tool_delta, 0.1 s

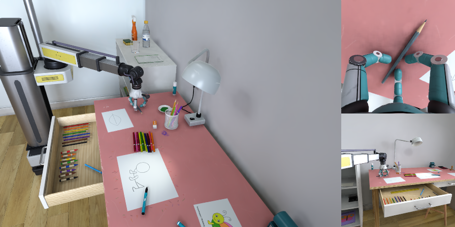R -177 771 1191, 0 100 -1, -90 0 -44, 33, tips 0 -25 133, 21 12 133, -21 12 133. Camera 1510, 3 56 83, 100 -6 0

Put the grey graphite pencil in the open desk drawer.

R500500500500500500491t500504500i496497500m503499500
